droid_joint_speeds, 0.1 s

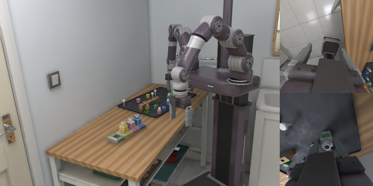R joints 115 45 29 90 0 17 -23, -101 -541 76, 0 0 -100, -100 3 0, 54. L joints -2 33 18 92 0 37 2, 482 171 212, 0 0 -100, 0 -100 0, 94. Torso joints 803. Base. Camera 1270 996 742, -53 -78 -32, -81 58 -5

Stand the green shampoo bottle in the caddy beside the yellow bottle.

[0.01, 0.09, 0.01, -0.06, 0.00, -0.04, -0.01, 0.43, 0.00, 0.00, 0.00, 0.00, 0.00, 0.00, 0.00, 0.00, 0.000, 0.000, 0.000, 0.00]
